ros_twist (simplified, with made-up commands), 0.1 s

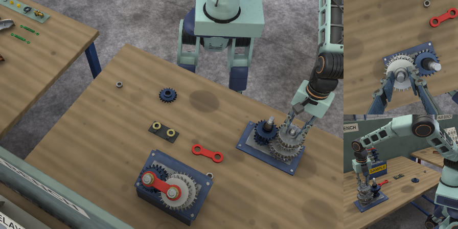R 555 225 164, 15 -8 -99, -51 -86 -1, 34. Base. Camera 1111 -132 1131, -52 -3 -85, -6 100 0

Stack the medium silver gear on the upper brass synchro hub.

twist: {linear: {x: 0.000, y: 0.000, z: 0.004}, angular: {x: 0.02, y: -0.01, z: 0.00}}
gripper: {position: 0.048}
cmd_vel: {linear: {x: 0.000, y: 0.000}, angular: {z: 0.00}}
